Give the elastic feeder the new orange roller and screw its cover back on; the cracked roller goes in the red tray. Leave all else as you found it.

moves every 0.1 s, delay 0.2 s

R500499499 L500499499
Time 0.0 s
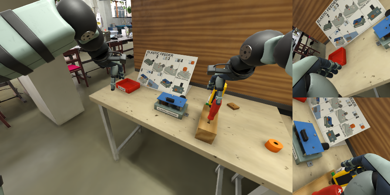C534 R562552340500600499517500599081t513490603i518589604m503590605r489590602e542504245 L472547356500600501483501402081t513510603i518411604m503411605r489410602e430513279

hold
R500498499
R501495499e501496502 L501500498e498498502
R501493498e501493502 Le496495503
R500491498e500491502 Le495494503
R500490499e500490502 Le494494504
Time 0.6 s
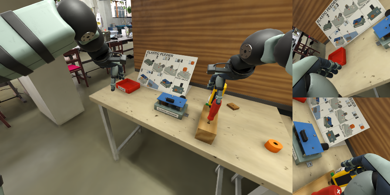C534 R562552340500600499517501599081t513490603i518589604m503590605r489590602e542505245 L472548356500600501483501402081t513510603i518411604m503411605r489410602e430514279

R500487499e501488502 L500500499e494492504
R500486499e501486502 Le493491504
R501484499e501485502 Le493490505
R501482498e501483502 Le493489505
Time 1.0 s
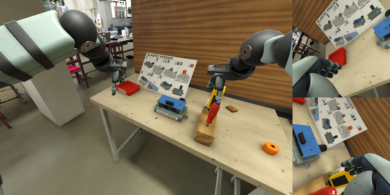C534 R562552340500600499517501599081t513490603i518589604m503590605r489590602e542505245 L472553356500600501483501402081t513510603i518411604m503411605r489410602e428515280

R501481498e500482502 L500500498e493489505
R500480499e500481502 Le492488506
R500479499e501480502 Le493487506
R500478499e501479502 Le494486506
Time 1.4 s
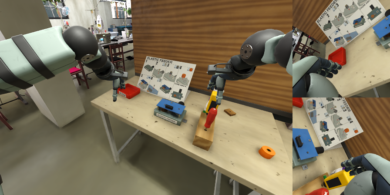C534 R562552339500600499517501599081t513490603i518589604m503590605r489590602e542505245 L472560356500600501483501402081t513510603i518411604m503411605r489410602e424518282

R501478498e501479502 Le494487506
R501477498e501479502 Le495487507
R500476499e501479502 Le496487507
R500476499e501479502 Le496486507
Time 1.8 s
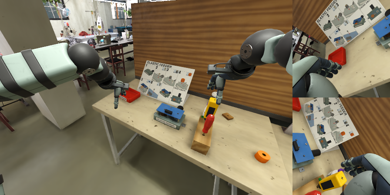C534 R562552339500600499517501599081t513490603i518589604m503590605r489590602e542505245 L472569356500600501483501402081t513510603i518411604m503411605r489410602e421521284

R500477499e501479502 Le496486507
R501477498e501479502 Le497487507
R501476498e501479502 Le497487507
R501477498e501479502 Le498487507
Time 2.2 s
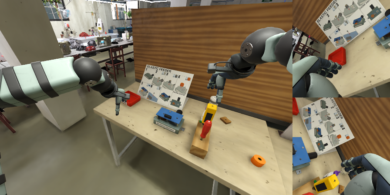C534 R562551340500600499517500599081t513490603i518589604m503590605r489590602e542505245 L472578356500600501483501402081t513510603i518411604m503411605r489410602e419524286

R500479499e501479502 Le498487507
R500480499e501479502 Le499487507
R501481499e500479502 Le499487507
R501482498e500479503 L501499498e499487507
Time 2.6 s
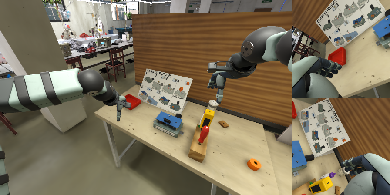C534 R562551340500600499517500599081t513490603i518589604m503590605r489590602e542505245 L472587356500600501483501402081t513510603i518411604m503411605r489410602e417528288

R501484498e499481503 Le499488507
R501485498e500484502 Le500490506
R500487499e501488502 Le500493505
R500488499e501490502 Le501494504
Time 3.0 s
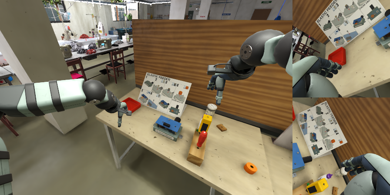C534 R562552339500600499517501599081t513490603i518589604m503590605r489590602e542505245 L472596356500600501483501402081t513510603i518411604m503411605r489410602e416531291

R501490499e501492502 Le501495504
R501493498e501494502 L500498499
R501495498e501496502
R501496498e501498502
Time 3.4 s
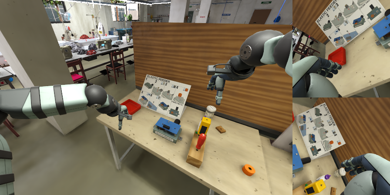C534 R562552339500600499517501599081t513490603i518589604m503590605r489590602e542504245 L472601356500600501483501402081t513510603i518411604m503411605r489410602e416532292

hold
hold
hold
B502501498
B510503491
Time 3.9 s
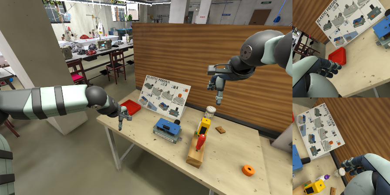C534 R562552339500600499517501599081t513490603i518589604m503590605r489590602e542504245 L472601356500600501483501402081t513510603i518411604m503411605r489410602e416532293

L501499499 B521506481
B531509471
B540511463
B546513458
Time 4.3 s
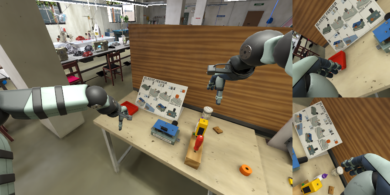C534 R562552340500600500517500599081t513490603i518589604m503590605r489590602e542504246 L472601357500600501483501402081t513510603i518411604m503411605r489410602e416532293

B550514454
B551514453
R501498496 B549512455
B545511459
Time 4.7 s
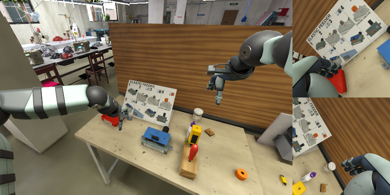C534 R562552340500600499517501599081t513490603i518589604m503590605r489590602e543504243 L472602356500600500483500402081t513510603i518411604m503411605r489410602e416532288

B539510464
B530509472
B519506482
B509503492
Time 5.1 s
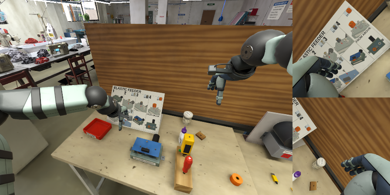C534 R562552339500600499517501599081t513490603i518589604m503590605r489590602e542504242 L472601355500600500483500402081t513510603i518411604m503411605r489410602e415532289

hold
hold
hold
hold
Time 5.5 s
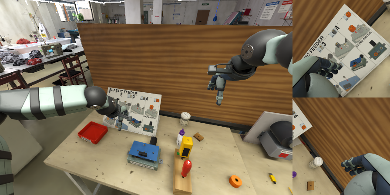C534 R562552338500600500517500599081t513490603i518589604m503590605r489590602e542504243 L472601355500600501483501402081t513510603i518411604m503411605r489410602e416532292

hold
hold
hold
hold
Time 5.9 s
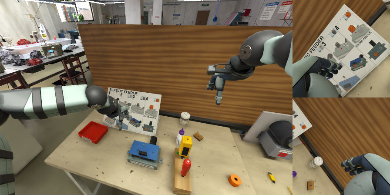C534 R562552340500600499517501599081t513490603i518589604m503590605r489590602e542504245 L472601356500600500483500402081t513510603i518411604m503411605r489410602e416532292

hold
hold
hold
Li501500500r500506501
